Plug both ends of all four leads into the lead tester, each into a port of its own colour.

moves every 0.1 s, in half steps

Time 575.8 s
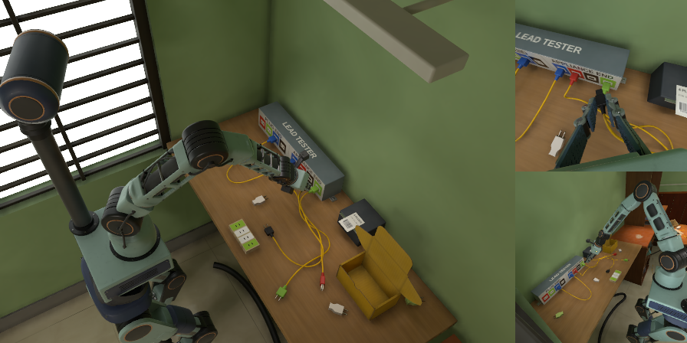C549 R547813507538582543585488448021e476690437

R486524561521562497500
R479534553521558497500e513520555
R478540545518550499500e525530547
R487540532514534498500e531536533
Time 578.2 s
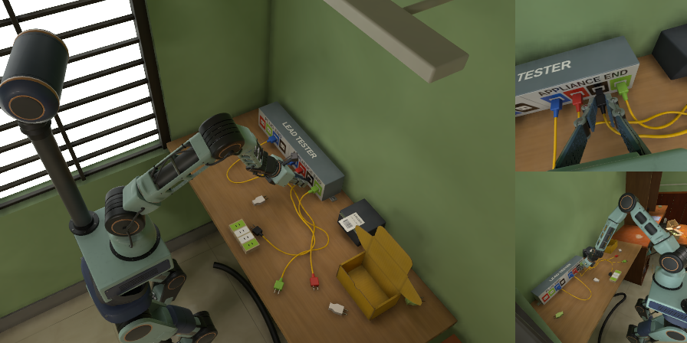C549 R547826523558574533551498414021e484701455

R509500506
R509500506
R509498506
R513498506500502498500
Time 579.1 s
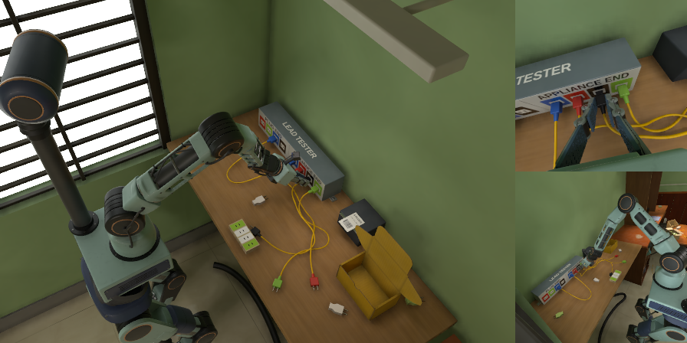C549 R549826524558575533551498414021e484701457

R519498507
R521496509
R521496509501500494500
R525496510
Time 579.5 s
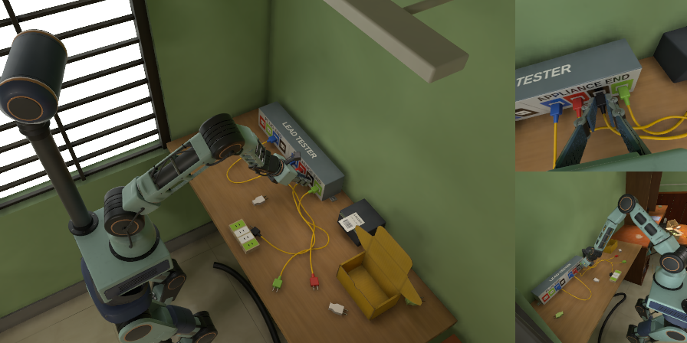C549 R549826524558574534551499414021e485702457

R528494513
R532492513503502492500
R536492516
R540492517
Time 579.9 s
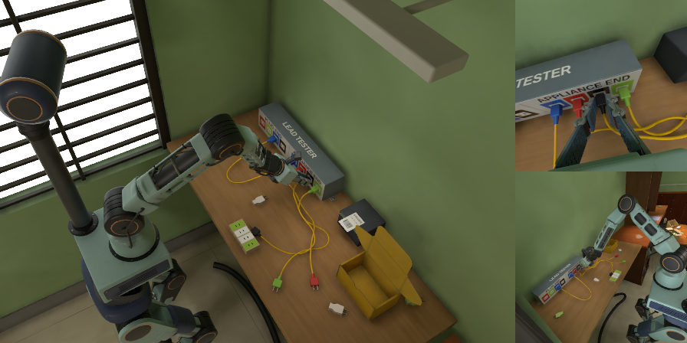C549 R550826525558574534551499414021e485703457

R542490519504500490500
R542490517504500488500
R545488520504502488500
R549488522504502487500
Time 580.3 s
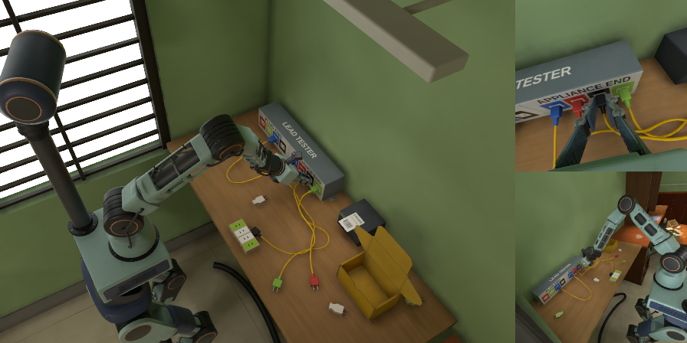C549 R551826525558574534551499414021e485703457

R555486523
R504506503500500502500
hold
hold
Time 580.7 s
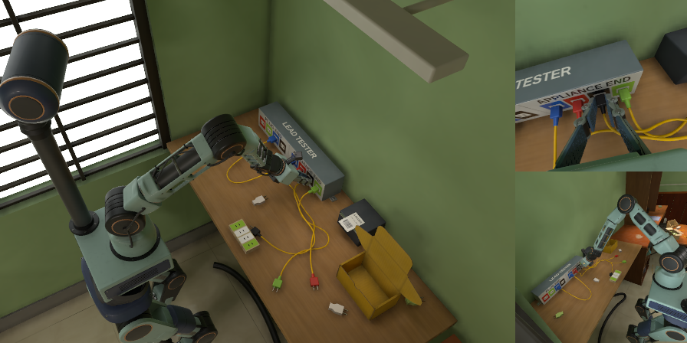C549 R551826525558574534551499414021e485703456

hold
hold
hold
R502502500
hold
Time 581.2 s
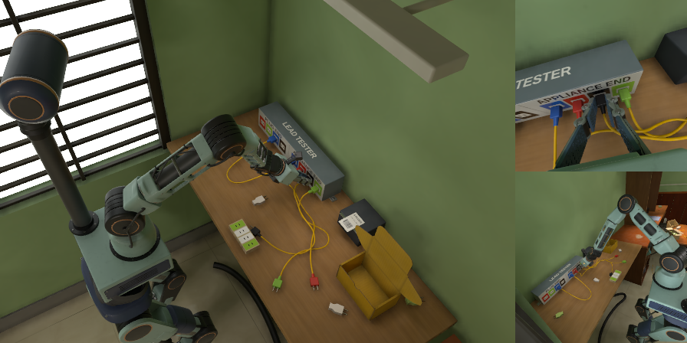C549 R551826525558574534551499414021e485703456

hold
hold
R500500500
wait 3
R500500500500500500523
hold
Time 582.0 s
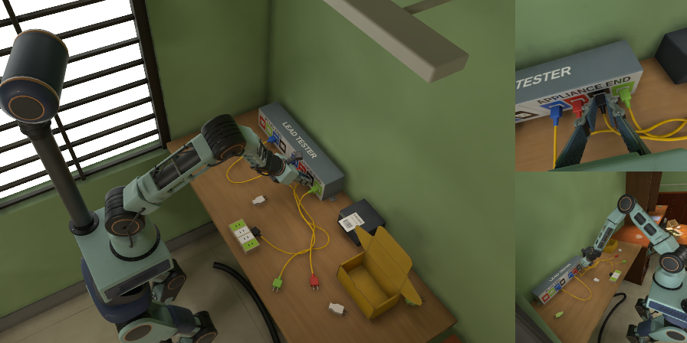C549 R551826525558574534551500414024e485703456

hold
hold
hold
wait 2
R496496497
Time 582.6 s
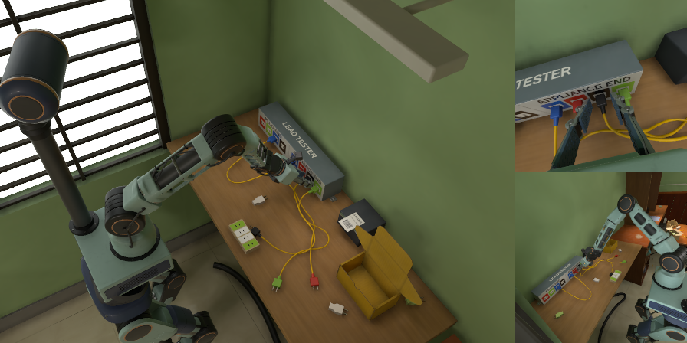C549 R551826525558574534551500414044e485703456

R493490495498500500500
R487474490494494499500
R485460481486488498500
R491458468472474496500
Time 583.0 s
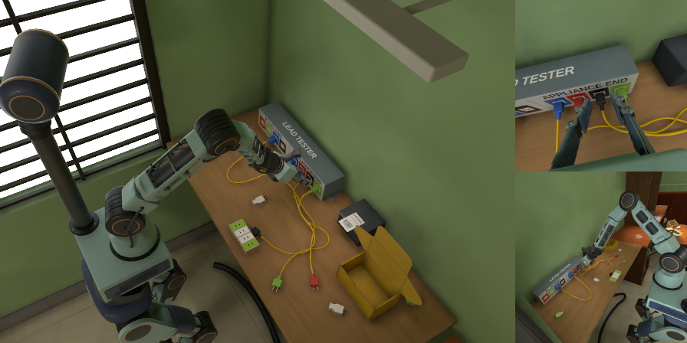C549 R548821522557575533555495417044e480697457

R499460459459462493500
R508468451453452492500
R513474445449446492500
R516484442446444493500
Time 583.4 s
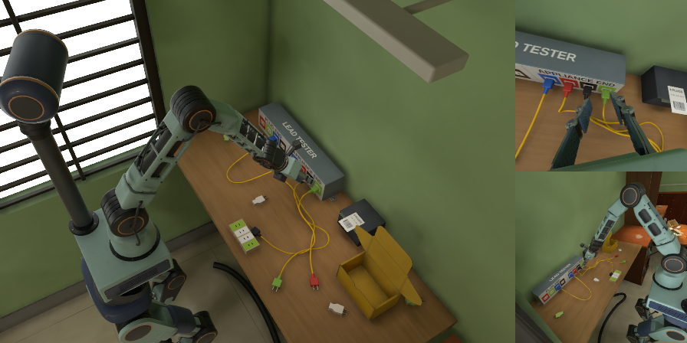C549 R549813512551582525578467447044e465688468

R513488445446442495500
R509494445447440500500e480506535
R509498443449440502500
R509500443451440504500
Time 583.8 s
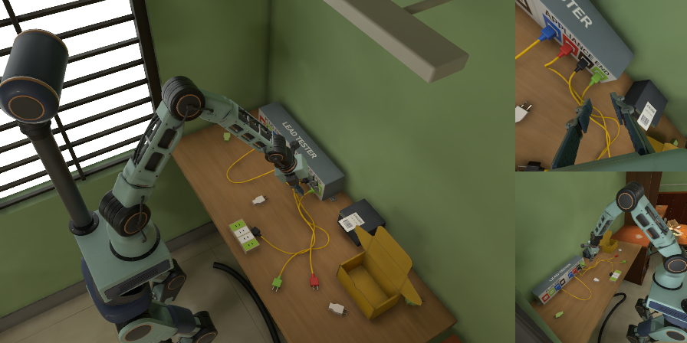C549 R552811500543589513590456502044e459688476

R506500448451438504500
R506498450452436506500
R504498452454438511500
R504500450455438513500
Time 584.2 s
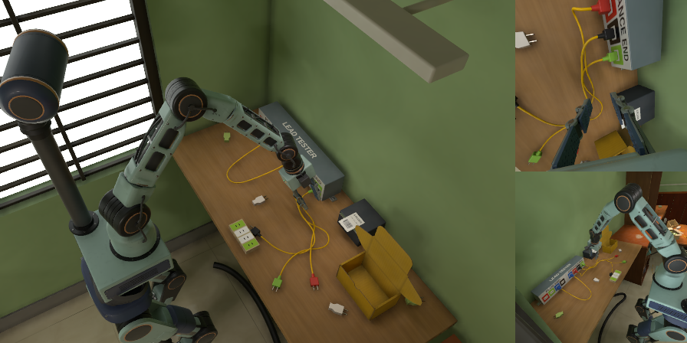C549 R553811488535594499577472557044e461690477

R504500452457436515500
R504500450457436517500
R504500452458436520500
R504502452460436522500
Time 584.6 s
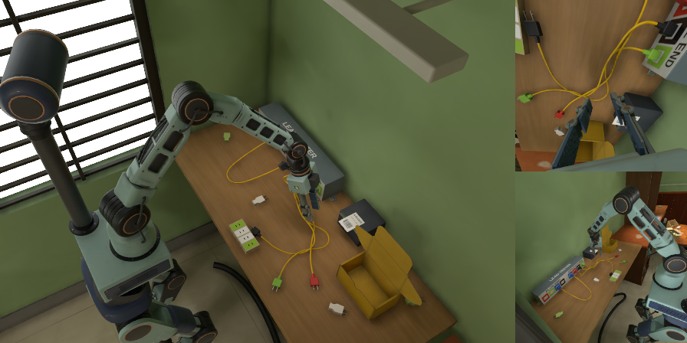C549 R553811478527595483541505591044e465692476

R504502452460438524500
R504500452461438528500
R502500452463438530500
R502502450464438533500
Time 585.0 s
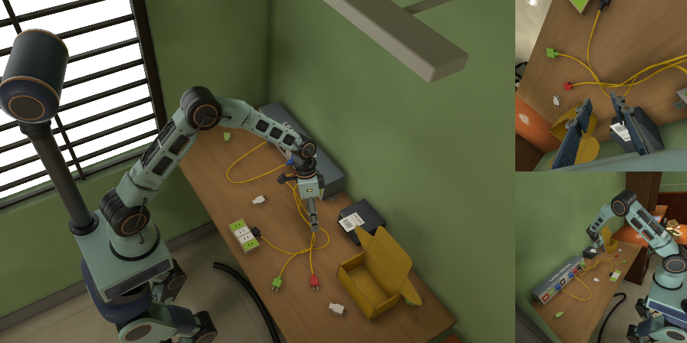C549 R554811467519592466490536593044e470696475

R504502450464438535500
R504502450466440537500
R504502448465442539500
R505504446467444541500
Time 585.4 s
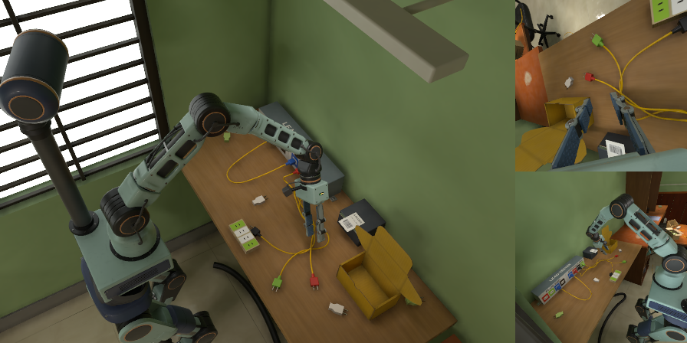C549 R555811455513586450441547565044e476701474

R505504444468444546500
R506506440470444548500
R508508438470448548500
R510514439472452550500
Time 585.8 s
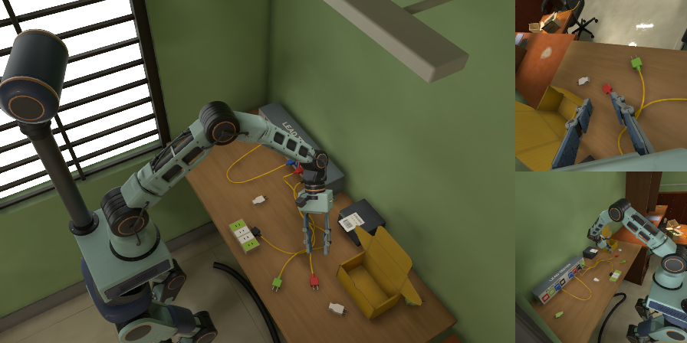C549 R556812442508576435407529523044e482707472

R512522441474456548500
R510530449482466538500
R506534461488478524500
R504528476494488513500
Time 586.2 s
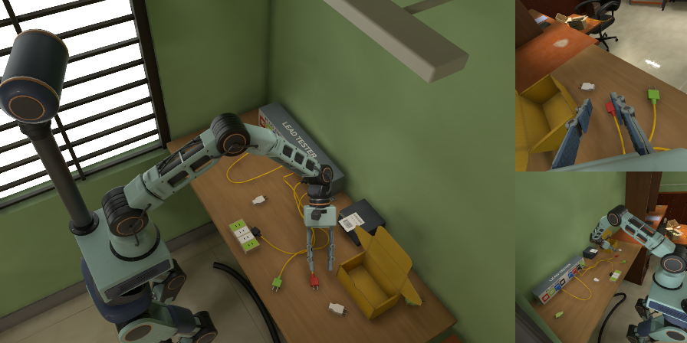C549 R558818431505567426400502495044e488715470

R502520488
R501510496
hold
hold
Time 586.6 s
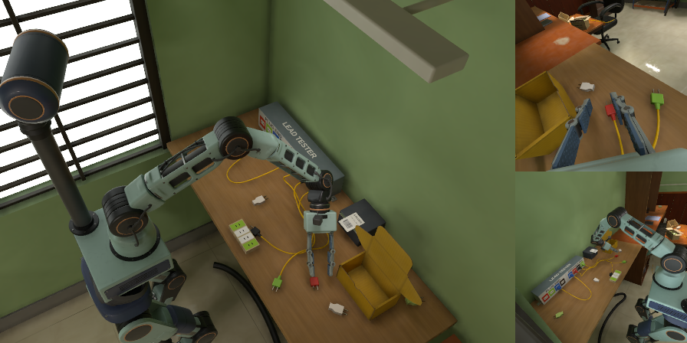C549 R558821430505567426400500494044e490717470

R500500500
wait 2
R496508501
R489516502500498500500
R485528504500496500500
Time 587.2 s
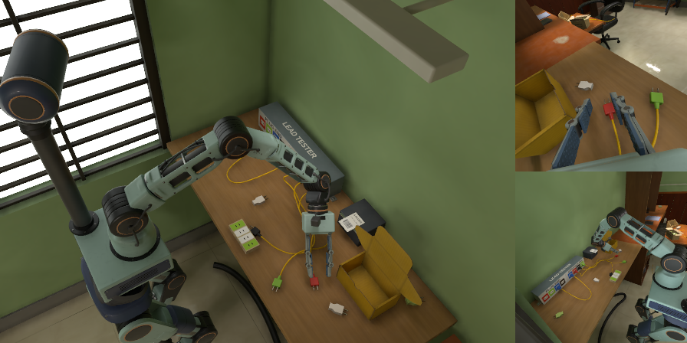C549 R557824430506567426400500493044e489717471

R481534505
R483530503500498500500
R490518500
R496510501500498500500
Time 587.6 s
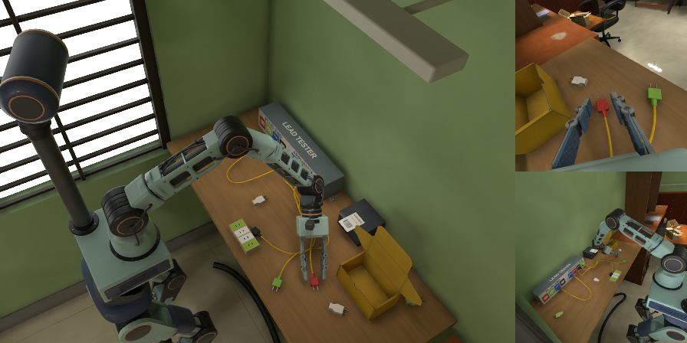C549 R554829430507567426400500491044e489719473

hold
hold
hold
R500502500
R500506500500498500500
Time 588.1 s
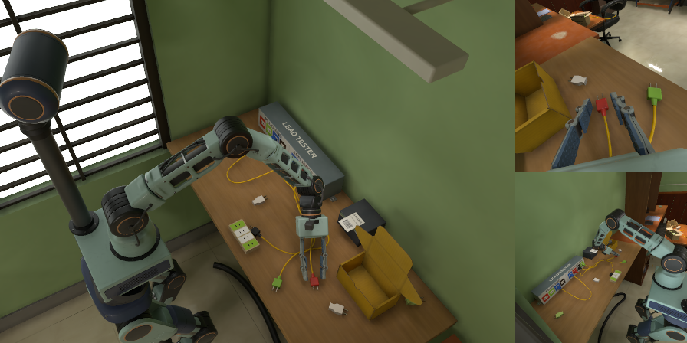C549 R554830431507567426400500490044e489719473

R500508500
R500508502500498500500
R500508502500498500500
R500510500
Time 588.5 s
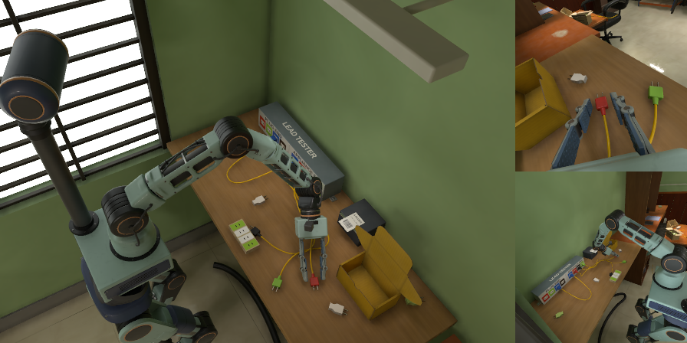C549 R554832431508567426401500489044e490720473

R500512500
R500512500
R500510500
R500508500
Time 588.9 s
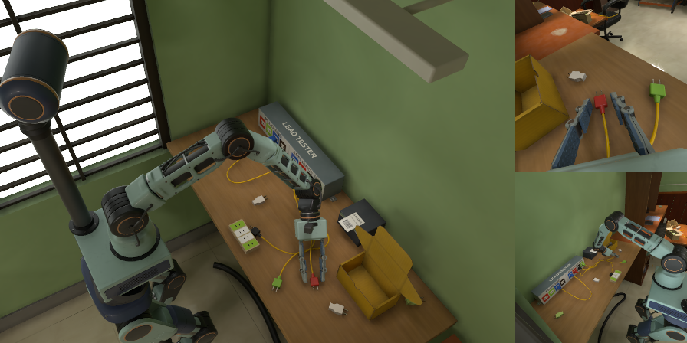C549 R554834431508567426401500489044e490722474

R500508500
R500508500
R500508500
R500500500
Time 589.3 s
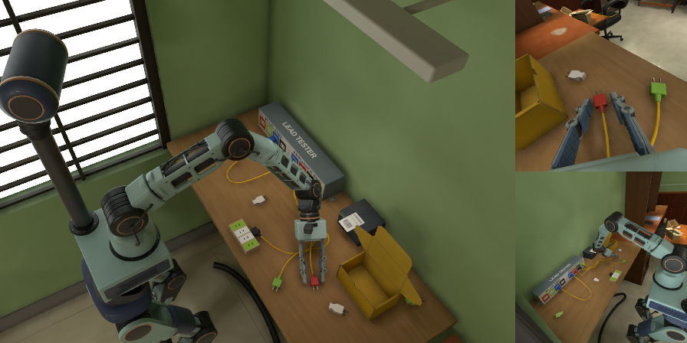C549 R554835431508566426401500489044e491723474

hold
hold
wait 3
R500500500500500500460
R500500500500500500460
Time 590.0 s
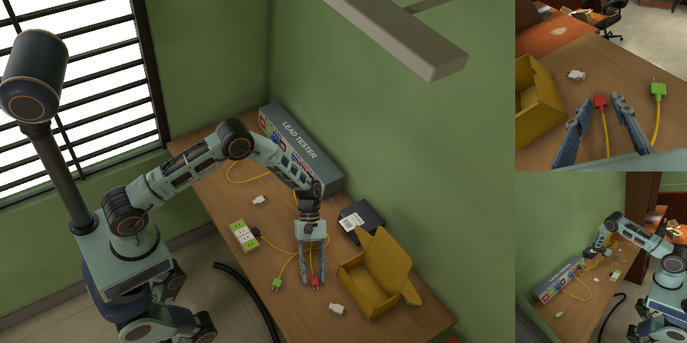C549 R554835431508567426401500489043e490722474

R500500500500500500460
R500500500500500500466
hold
hold
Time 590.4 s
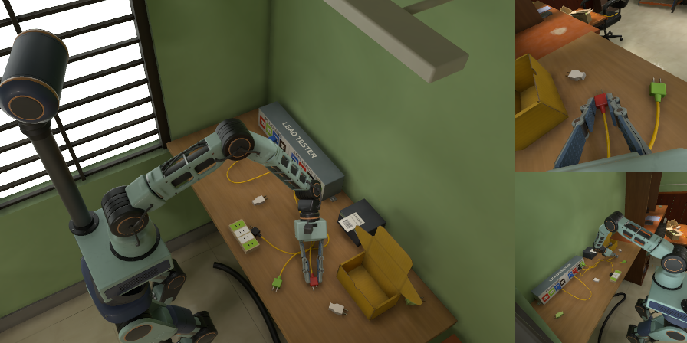C549 R554835431508567426401500489026e490722474

hold
hold
R500498500
R500488500
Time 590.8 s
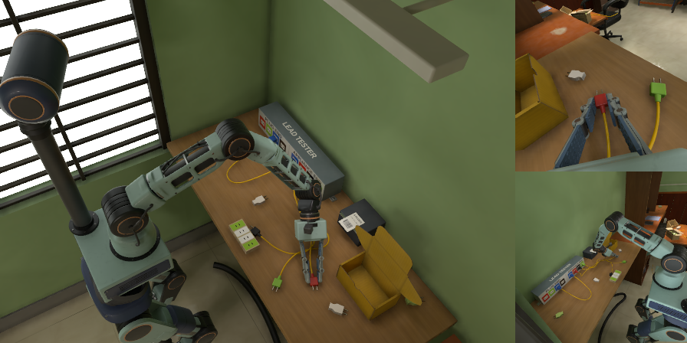C549 R554835431508567426401500489026e490722474

R497474504500502500500
R492452513503510496500
R484434526503522492500
R468424546506536487500
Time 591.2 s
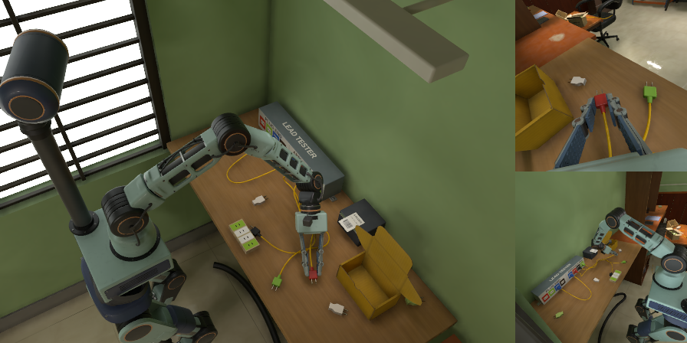C549 R552825434505568427400503497026e487716473

R457422564507546483500
R451424577507554483500
R448430585509560481500
R447440587511562482500
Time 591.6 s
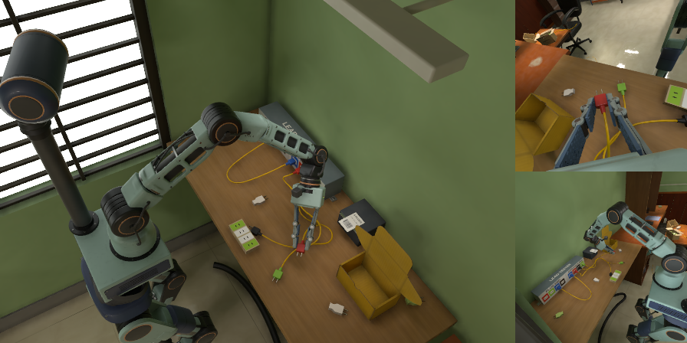C549 R542809449487573433408516535026e481708475

R447446589511564480500
R452452585513566482500
R454456584513566482500
R454462584515568482500
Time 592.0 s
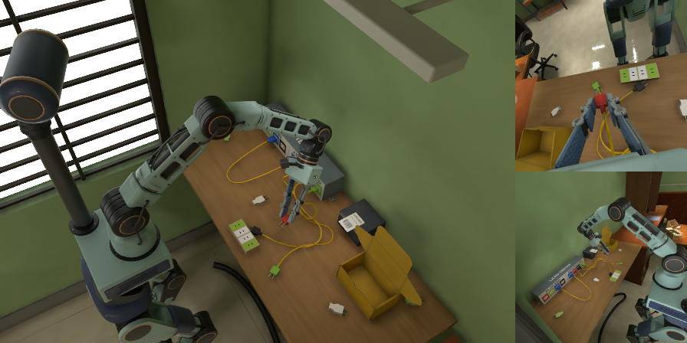C549 R531798468471582450438523575026e477703475

R456466584515568482500
R458470582515568484500
R461474581517568484500
R463478581517570484500
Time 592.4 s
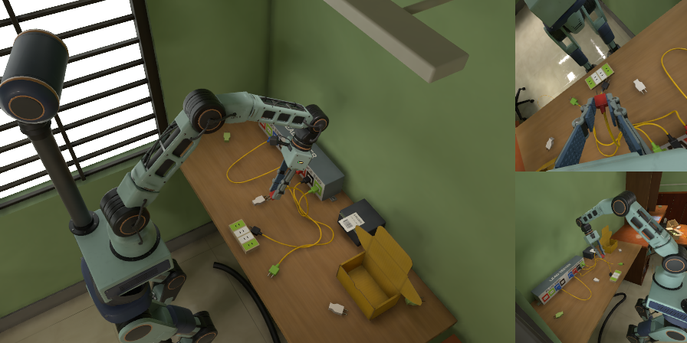C549 R522791486464591478486518597026e471695473

R463480581518570487500
R464482581518570489500
R464484581518570489500
R466488582518568489500
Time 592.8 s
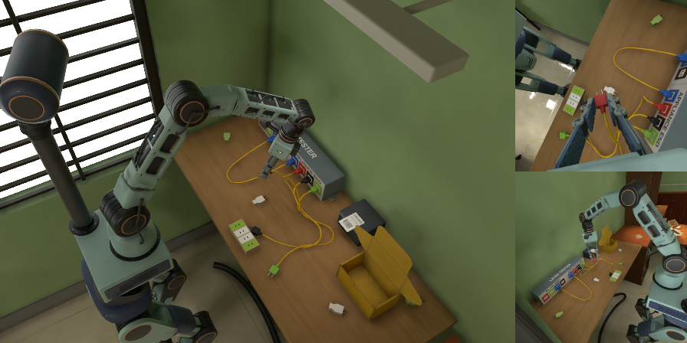C549 R514787504469595508538505592026e461686469

R466492582520568489500
R468496582520570491500
R468498584522570491500
R470502586521568493500
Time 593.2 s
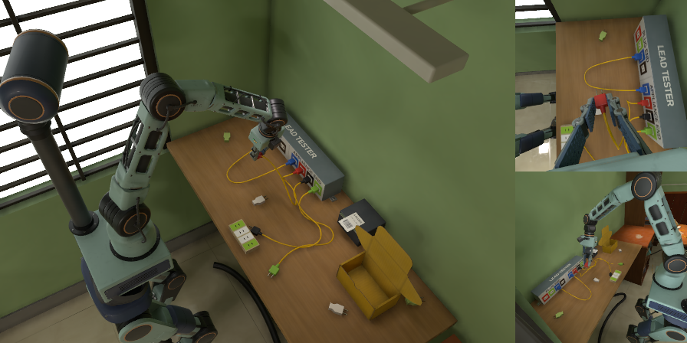C549 R507786523488593534579489560026e447677465

R470506586521568493500
R472512587521566495500
R471516589523566496500
R473520591525566496500
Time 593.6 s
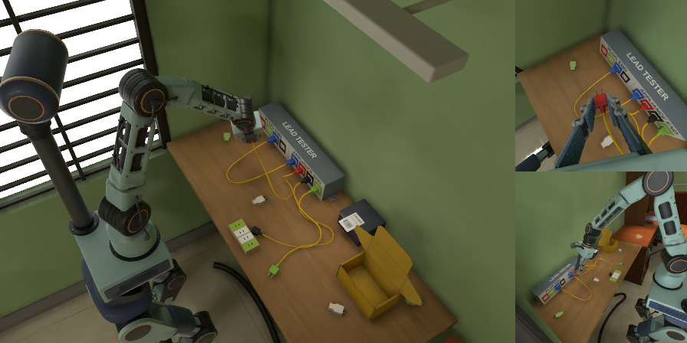C549 R501789542513586549597480511026e438674464

R473524589525562498500
R479528578520554499500
R483532568516546499500
R483532568516544501500e556530527
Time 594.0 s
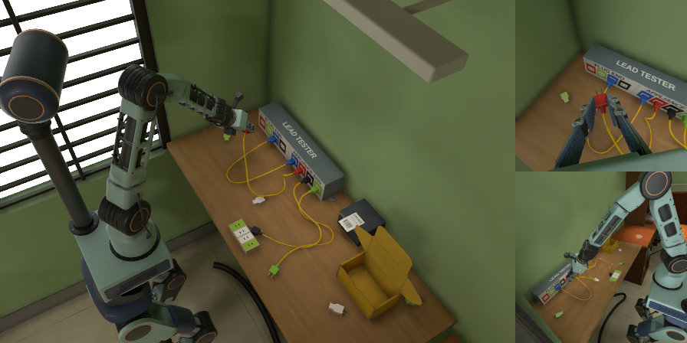C549 R496795559536578552592480467026e438677471

R485540581522550502500e558546554
R485554595524556502500
R486564599524554502500
R491572590522548502500
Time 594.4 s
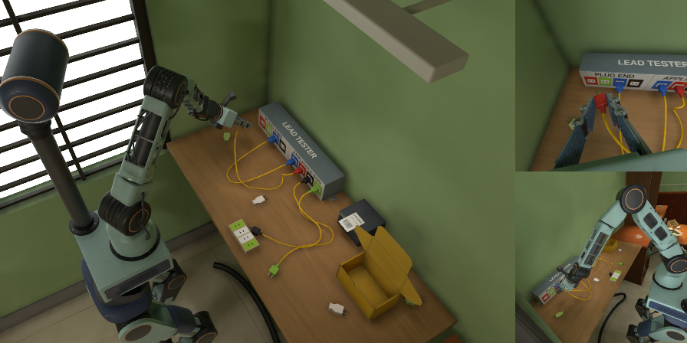C549 R493806577554571545571490430026e447690489

R501572579520540501500
R511568567516530503500
R518558550510518502500
R523546534506508499500
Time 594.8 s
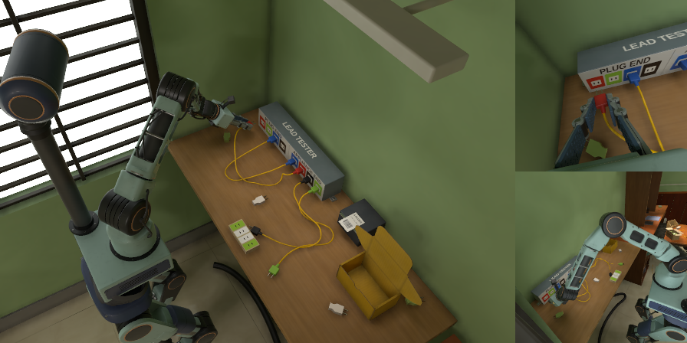C549 R495821591563568538552499414026e449709505

R519528521
R512516512
R507506505
R504502503
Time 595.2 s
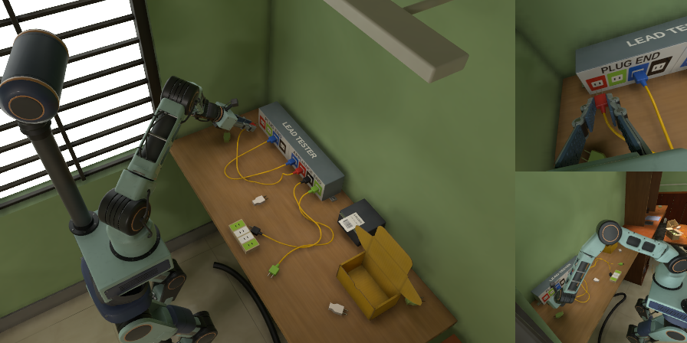C549 R498825594564566538551500414026e450714508

hold
hold
hold
R505502505
R511504510
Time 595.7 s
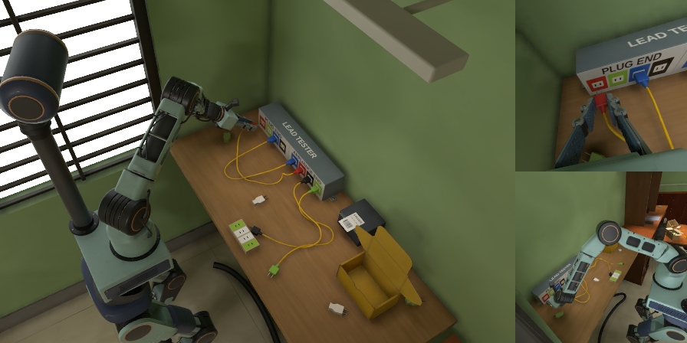C549 R499825595564566538551500414026e450714508

R515504510498500500500
R515502510
R511500508500500498500
R509500506
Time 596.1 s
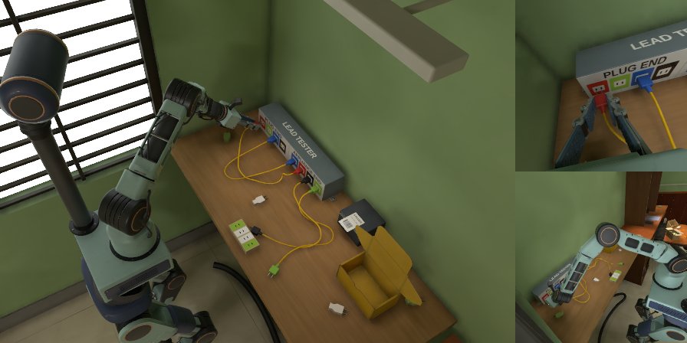C549 R501826597565566538551499414026e451717509

R509500506
R509500506
R509500506
R509500506
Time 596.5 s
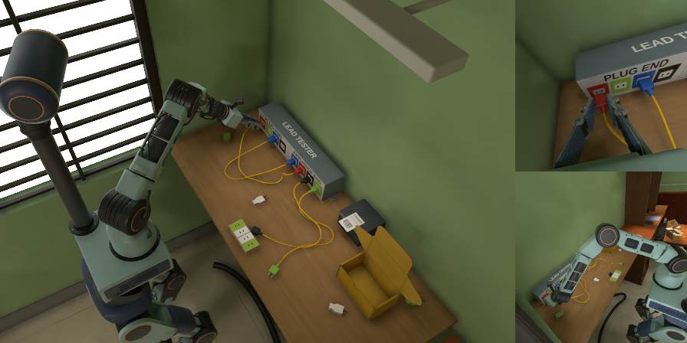C549 R503826598565566538551499414026e452718509

hold
hold
R508500503
R512500504502500498500
R515498505503500496500
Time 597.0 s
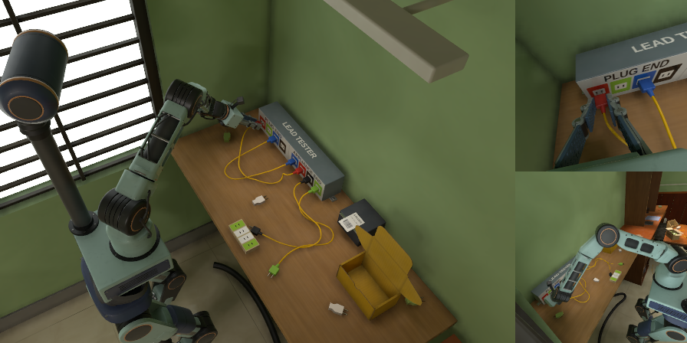C549 R503826598565566538551500414026e452718509

R519498505
R523496506
R524496504503502496500
R527496506
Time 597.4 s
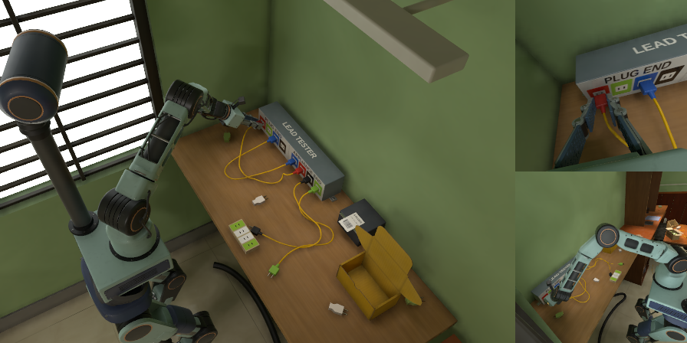C549 R504826599564566539552500414026e453718509

R531494507501502492500
R535494508
R539494508503504492500
R545492509
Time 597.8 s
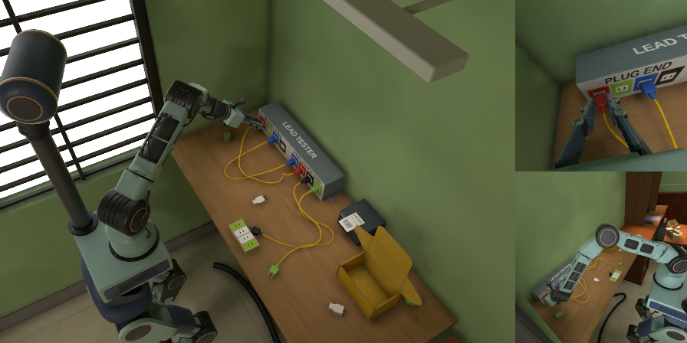C549 R505826599565566539552500414026e453719510

R547492510504504490500
R551492510
R553490509504504490500
R555488509
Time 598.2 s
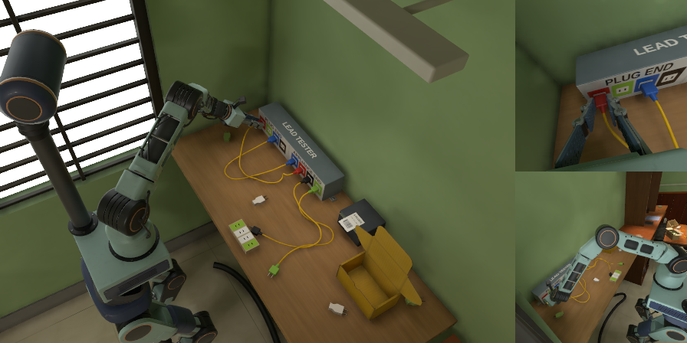C549 R505826599565565539551500414026e453719510

R559488510504504488500
R565488511
R567488511
R504506503500500500500
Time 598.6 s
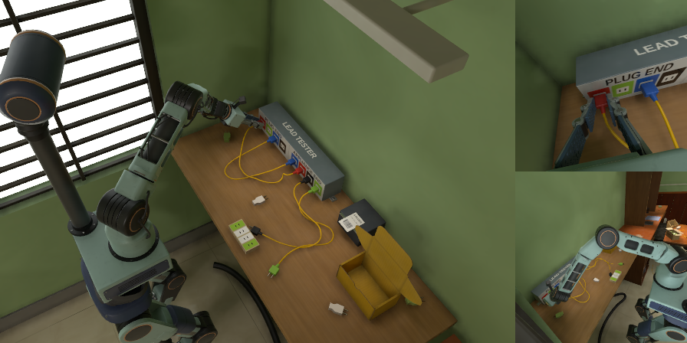C549 R505826599565565539551499414026e453720510

hold
hold
hold
hold
hold
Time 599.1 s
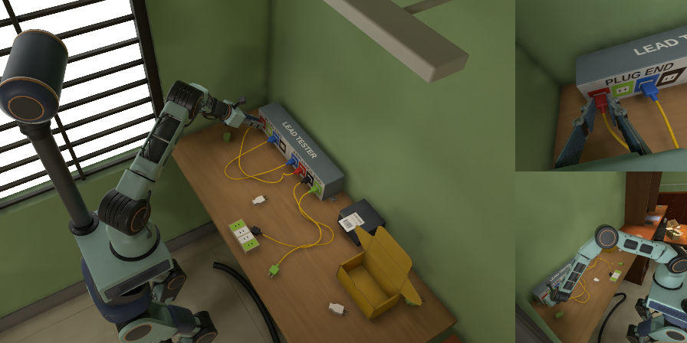C549 R505826599565565539551500414026e453719510

R500502502500500500500
hold
hold
hold
R500500500
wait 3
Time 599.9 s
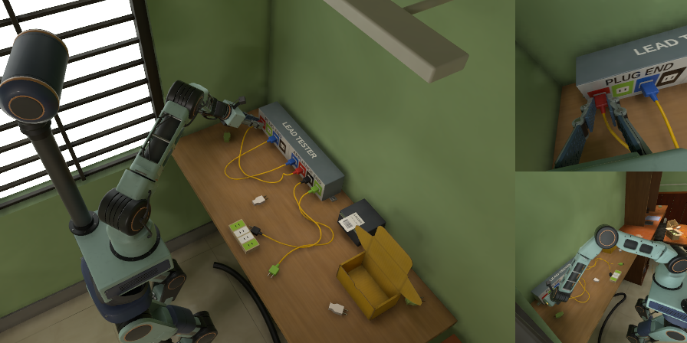C549 R505826599565565539551500414026e453719510

R500500500500500500518
hold
hold
hold
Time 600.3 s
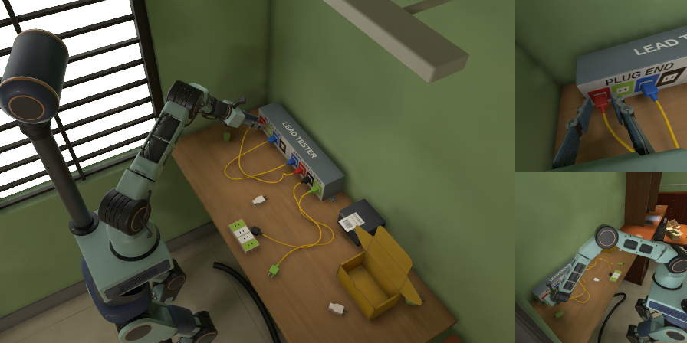C549 R505826599565565539551500414044e453719510

hold
R496496499
R493490495
R486476488498498502500
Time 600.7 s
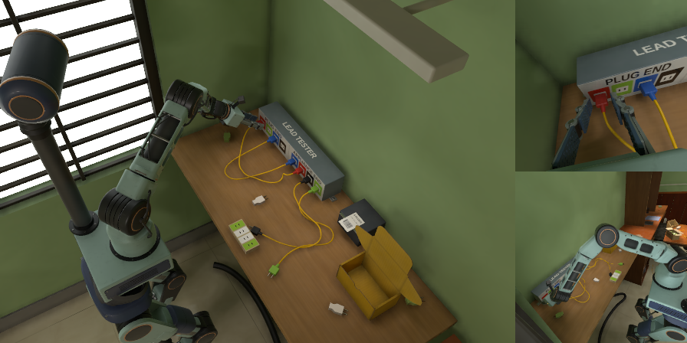C549 R504824599565565539552499414044e452718509

R481460479496492501500
R486452459492482501500
R497450441486472500500
R511460421482462501500
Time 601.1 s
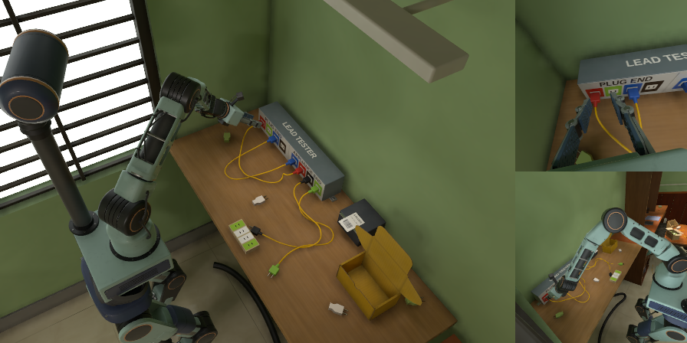C549 R502814589558568544565493424044e452705500

R519472406477454502500
R523484398477446502500
R523492398477442504500
R523500398475440504500
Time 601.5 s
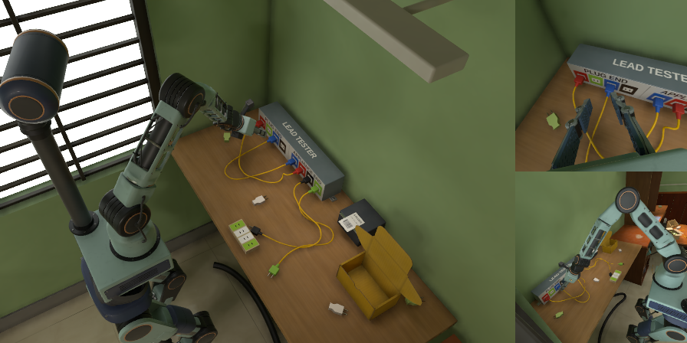C549 R507811567537578551590484458044e458690481

R522504402477438504500
R520506404479436507500
R519506408479436507500
R519506410481434507500
